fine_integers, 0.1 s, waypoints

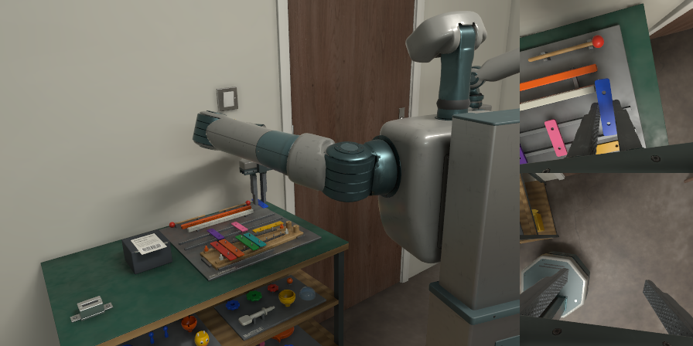R 436 -394 1032, 0 0 -100, 0 -100 0, 128. L 705 283 870, 1 0 -100, 21 -98 0, 23. Base. Camera -678 619 1421, 93 -23 -30, -26 -96 -6
43603,-39396,103197,-31388,20,22,12800,70469,28254,87049,-31221,-3246,-235,2285,0,0,0

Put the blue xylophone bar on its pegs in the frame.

43664,-39375,103173,-31404,22,0,12800,61633,30468,87109,-31240,-2977,-21,0,46,-43,-12
